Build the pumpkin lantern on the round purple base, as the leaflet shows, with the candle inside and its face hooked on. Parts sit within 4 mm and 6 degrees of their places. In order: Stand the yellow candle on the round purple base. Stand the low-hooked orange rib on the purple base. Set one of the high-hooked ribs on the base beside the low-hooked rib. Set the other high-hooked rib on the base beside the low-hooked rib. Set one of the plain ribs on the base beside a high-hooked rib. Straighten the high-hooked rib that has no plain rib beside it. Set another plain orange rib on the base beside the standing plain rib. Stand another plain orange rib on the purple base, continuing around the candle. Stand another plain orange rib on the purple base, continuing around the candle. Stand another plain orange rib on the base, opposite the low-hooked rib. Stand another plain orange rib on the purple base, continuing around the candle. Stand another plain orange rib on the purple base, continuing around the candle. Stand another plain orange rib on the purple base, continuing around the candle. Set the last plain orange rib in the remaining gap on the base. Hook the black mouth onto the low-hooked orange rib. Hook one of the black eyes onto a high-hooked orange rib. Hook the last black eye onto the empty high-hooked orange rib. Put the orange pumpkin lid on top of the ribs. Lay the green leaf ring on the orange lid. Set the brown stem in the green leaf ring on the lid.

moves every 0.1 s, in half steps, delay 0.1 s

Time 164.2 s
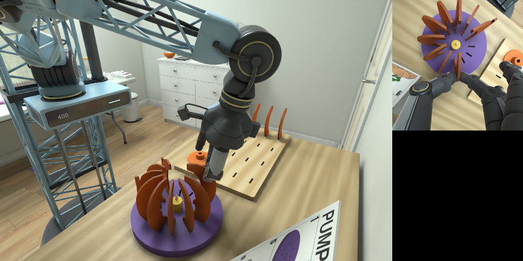C527 R508578356475596511509491599000t500488675i530594676m500510677r470597676e416481365

R500508498
R500510500
R500510502
R498510500
R500512500
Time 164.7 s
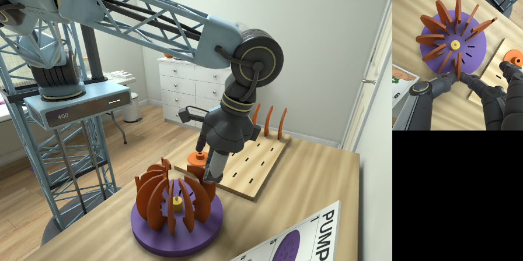C527 R508580356475596512510491599000t500488675i530594676m500510677r470597676e416482365

R500512500
R500510500
R500508500
R500508500
hold
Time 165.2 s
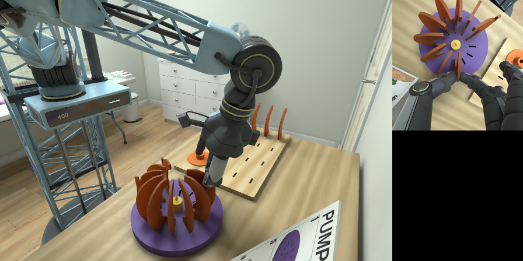C527 R508583356475596512510491599000t500488675i530594676m500510677r470597676e417483365

hold
hold
R500502500
R500506500
R500510500
R500510500
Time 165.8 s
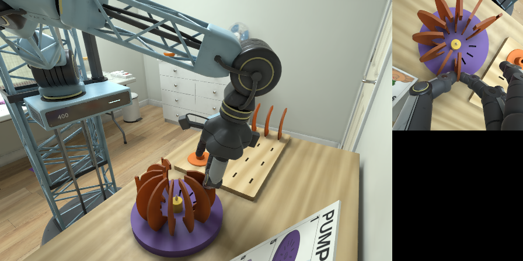C527 R508584356475596512510491599000t500488675i530594676m500510677r470597676e417484364

R500500500
hold
hold
hold
hold
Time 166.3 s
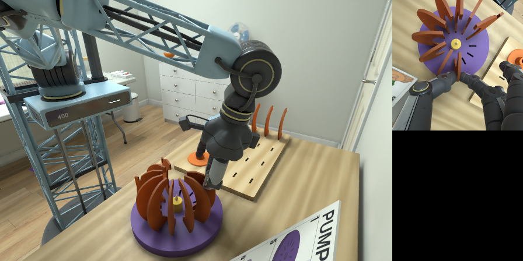C527 R508584356475596512510491599000t500488675i530594676m500511678r470595676e417484364

hold
Rt500511495m500482492r500499500
Rt500505498m500492497
Rt500499500m500500501r500501500
Rm500501500r500501500
Rt500499500
Rt500499500m500500499
Rt500497500i500504498m500502499r500503498
Rt500496500m500503500
Rm500503500
Ri500511494r500512493
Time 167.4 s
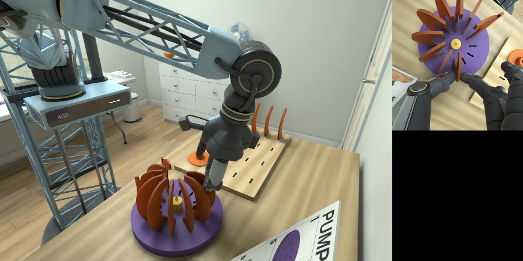C527 R508584356475596512510491599009t500483675i530597674m500515677r470599674e417484364

R500498500t500498500i500518490r500516490
R502494500i500516490r500516489
R504488500i500516490r500514490
R506482500i500511492r500510492
R506478500r500507495
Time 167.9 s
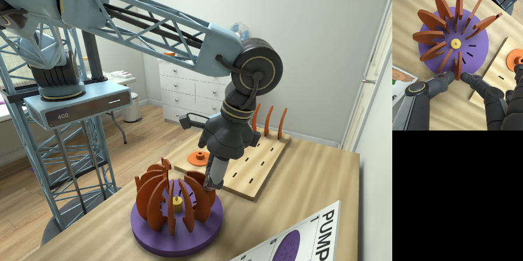C527 R509582356475596512510491599011t500482675i530621660m500516678r470621660e417483365

R508470501i500504497
R510460503r500502498
R517464519500510500500
R526476538500524500500
R540490563500538500500e523494516
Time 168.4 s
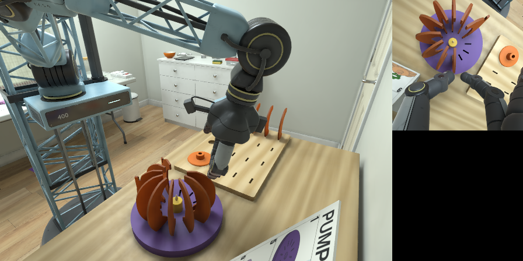C527 R513575360476596513517491598011t500481675i530625657m500516677r470624657e419480368

R551496581500548500500e529494520
R556498594500554500500e531490524
R556496594500556500500e530484528
R558496596500558498500e528480530
R558496596500558498500e526478532
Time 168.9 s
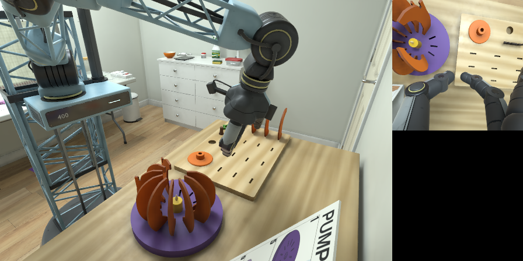C527 R527574382484596522560491580011t500481675i530625657m500516678r470624657e427476375

R558496596500556498500e526480532
R558496596500556498500
R558496596500556498500
R556496598500558498500
R558496596500558498500
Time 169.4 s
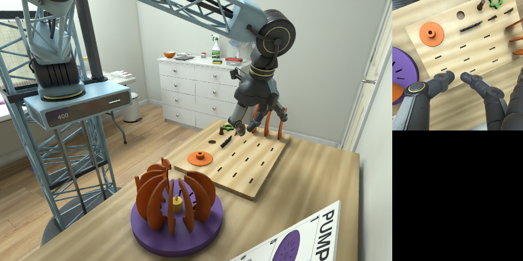C527 R542573407497596526591492541011t500481675i530625657m500516678r470624657e435470385

R558496596500556498500e531474550
R558496598500556498500e533476554
R556498598500556500500e534474562
R558496598500556498500e538472571
R558496598498556498500e537472577
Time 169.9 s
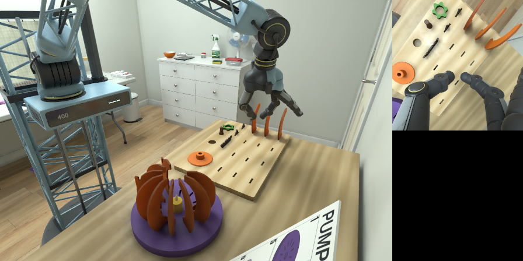C527 R557572432509596525599492493012t500481675i530625657m500516678r470624657e444464401

R558496596498558498500
R556496596498556498500
R552498588500550498500
R543498575500542500500
R529506548500530500500
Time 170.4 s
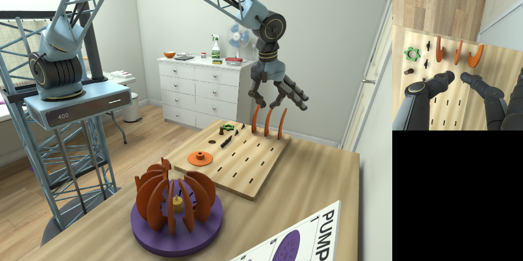C527 R571572454519597517586492449012t500481675i530625657m500516678r470624657e454459421

R516514527498516498500
R505516508498506498500
hold
hold
hold
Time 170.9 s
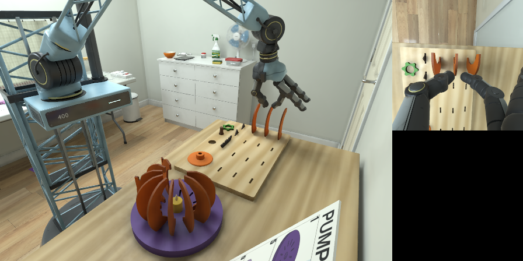C527 R573574458521597515582491443012t500481675i530625657m500516678r470624657e456459426

hold
R500510500t500498500m500502500
R498524500
R498540500
R498548500
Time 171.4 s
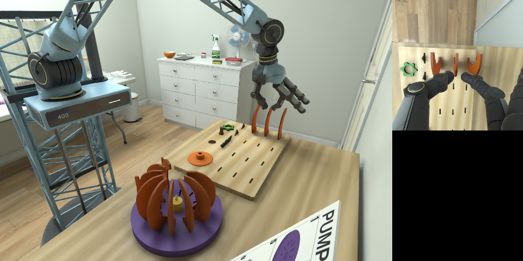C527 R573578458521597515582491443015t500480675i530625657m500518678r470624657e457461426

R500542502
R498532502
R498516500
R498506500
R500500500
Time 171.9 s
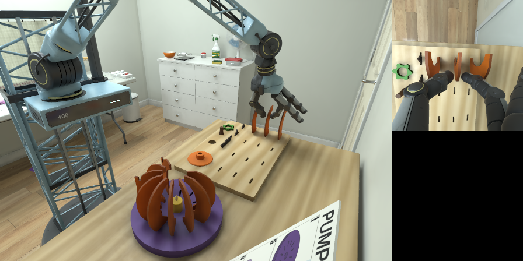C527 R573585458521597515582491443015t500480676i530625657m500518678r470624657e459463425

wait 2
Rt500503500m500498500
Rt500504500m500496500
Rt500504500
Rt500504500m500496500
Rt500504500m500496500
Rt500504500m500496500
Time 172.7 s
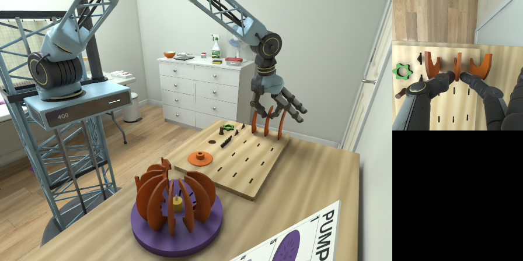C527 R573585458521597515582491443006t500484675i530625657m500514678r470624657e459463425

Rt500504500m500496500
Rt500499500m500499500
Rt500505498i500498501m500491496r500497503
Rt500510495i500495505m500483492r500494505
Rt500514493i500493506m500479489r500493506
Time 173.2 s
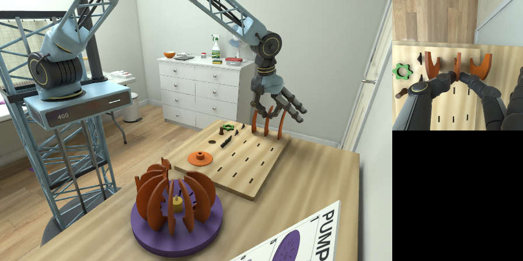C527 R573585458521597515582491443000t500487675i530622659m500510677r470622659e459463425

Ri500492506r500492506
R500492500t500514494i500492506m500480490r500492506
R500482500i500492506r500492506e493496491
R498468498i500492505r500492505e487490489
R495460492502496500500i500492505r500492505e483486489
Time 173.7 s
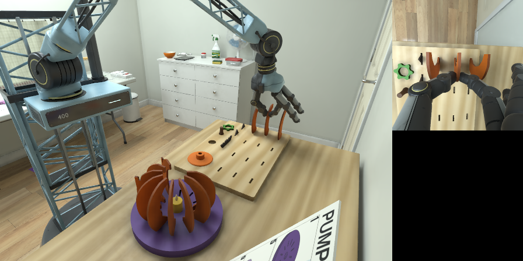C527 R573582458521597515582491443000t500487675i530610668m500510677r470610668e458463424

R485462479502484500500i500492505r500492505e477488476
R473478460500468500500i500492505r500492505e473498452
R458490439500452500500i500493504r500492504
R447496422500440500500
R441498414502432500500r500496502
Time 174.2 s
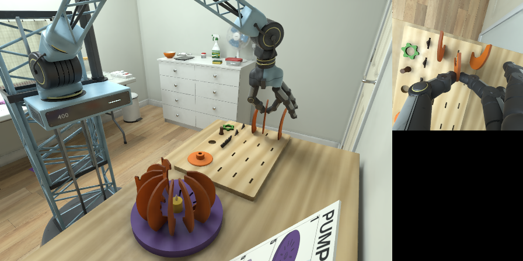C527 R565577447516597521595491471000t500487675i530599675m500510677r470598675e451462412

R440498412502428502500i500498500r500497501
R440498412500428502500e465536416
R439498414500428502500i500498501r500498501
R438498412500428502500i500497501
R440500412500428502500
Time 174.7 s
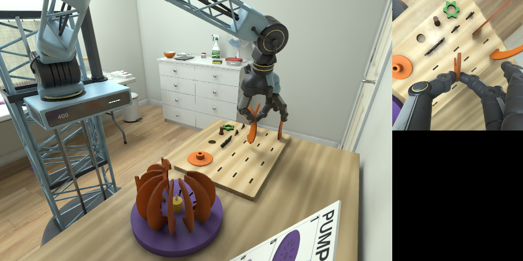C527 R549576425501597526594491533000t500487675i530596676m500510677r470595676e441470392

R439500414500430502500
R439500414500430502500
R439498416500428502500e471526456
R437498416500428502500e471524458
R437500414500428502500e470518464
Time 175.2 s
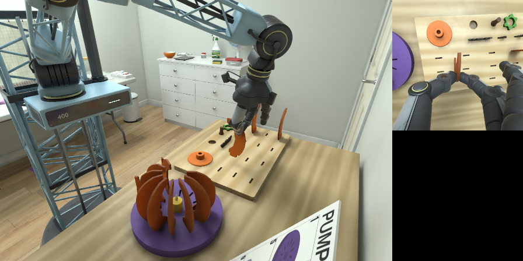C527 R533576403485597521557491582000t500487675i530594676m500510677r470595676e433475380

R439498414498430502500e468512470
R439500416498430502500
R439498416498428502500
R437498416500428502500
R437498418500430502500e452500473
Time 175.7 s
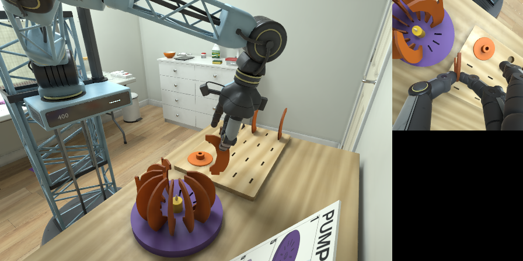C527 R517575382476597508498491600000t500487675i530594676m500510677r470595676e423477372

R443500424498436500500e452500473
R452504437498446500500
R469510458498462500500
R483520477500480502500
R495520492
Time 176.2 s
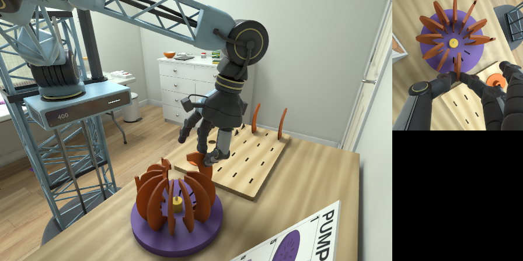C527 R507577368475597498459491591000t500487675i530594676m500510677r470595676e414477367

R498512498
R500504502498500500500
hold
R500500500
hold
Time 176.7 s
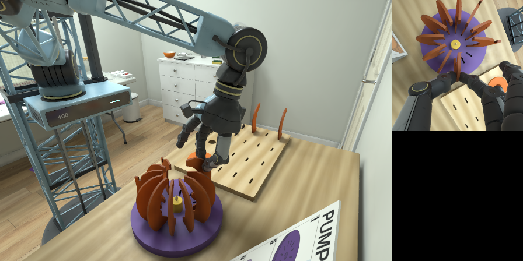C527 R507579367474597497458492590000t500487675i530594676m500510677r470595676e414478367

R498502500
R498508502
R498510502
R500510502
R500510500
R500512500
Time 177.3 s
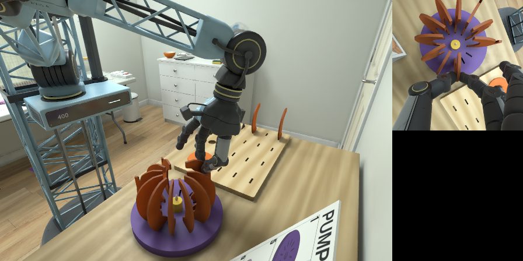C527 R506581367474597497458492590000t500487675i530594676m500510677r470595676e414478367

R500510500
R500510500
R500510500
R500510500
R500510500
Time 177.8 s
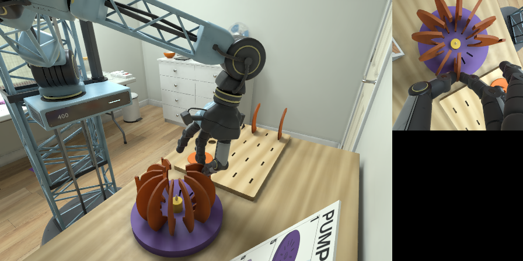C527 R506584367474597497458492590000t500487675i530594676m500510677r470595676e415480366

R500510500
R500500500
hold
hold
hold
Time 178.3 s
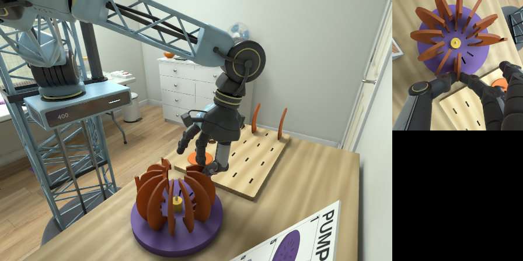C527 R506585368474597497458492590000t500488675i530594676m500510677r470595676e415480366

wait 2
Rt500513494m500481491
Rt500506497m500491496
Rt500499500m500499500
Rm500501500
hold
Rt500499500
Rt500498500i500502499m500501500r500502499
Rt500497500m500503500
Rt500497500
Rt500498500i500508496r500508496
Ri500515492m500502500r500516491
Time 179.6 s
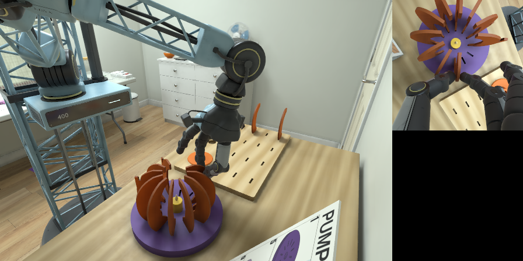C527 R506585368474597497458492590009t500483675i530597675m500515677r470598675e415480366

R500496500t500499500i500517490r500517490
R502490500t500499501i500519488r500516489
R504484502i500515490m500501501r500514490
R506480502i500510492r500510492
R508472505t500499500r500506495
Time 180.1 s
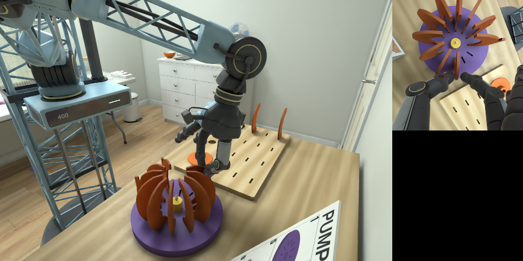C527 R507582368474597497458492590012t500482676i530622660m500517678r470622660e415478367

R508462505i500503497
R513462517500498498500i500503497
R520472535500494496500r500501499
R534484560503490492500e513496509
R545492583507486490500i500503497e521504509
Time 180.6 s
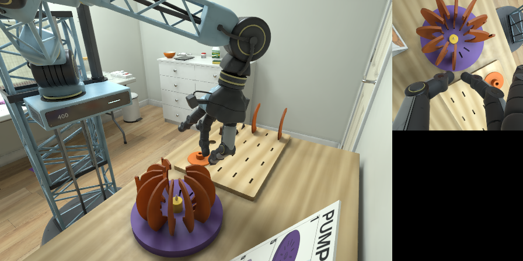C527 R512574375477597497455492589013t500481676i530620661m500517678r470624657e417475370

R552498598509484489500e527506510
R556498602509484487500i500503497e531504514
R555496604509484487500i500503497e533506514
R554496602509484487500i500506494e535510514
R555496604509484487500e537512514
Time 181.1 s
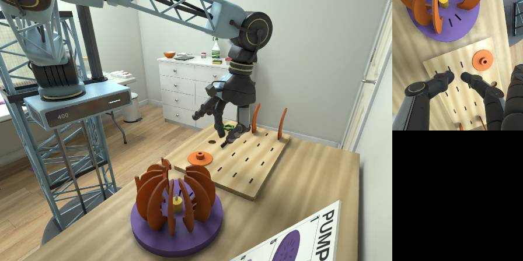C527 R526574400488599501442492581013t500481676i530618663m500517678r470625657e425477374

R556496602511484487500e539514517
R556496602511484487500e541516517
R556496602511484489500e545520519
R556496602511484489500e547522519
R556498602513484489500
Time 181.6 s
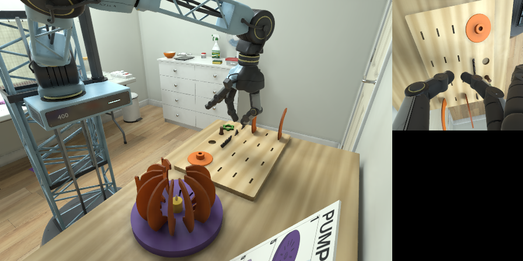C527 R540573426497600508430492571013t500481676i530619662m500517678r470625657e437481379

R556498602513484489500
R556496602513484489500
R556496602513484489500e550532527
R556498600513484489500e552536527
R552498592513486491500e548534529
